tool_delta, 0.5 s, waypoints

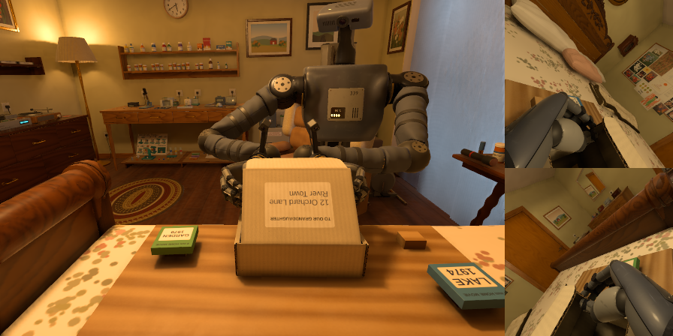R -24 222 509, 20 11 -97, -98 -2 -20, 0, tips 15 39 124, 21 52 124, 4 51 125, -12 50 121, -28 50 109. L 190 224 501, -28 11 -95, -96 1 28, 0, tips 15 -40 125, 20 -53 125, 2 -52 126, -12 -52 122, -28 -49 110. Base. Camera 362, -1 32 95, 100 2 0

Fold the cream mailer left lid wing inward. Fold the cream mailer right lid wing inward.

R497500499500502500503t500496500i500503500m500503500r500503500l500504500 L497500500500501501500t502473488i500511496m503512494r500502499l500500500 B500500500
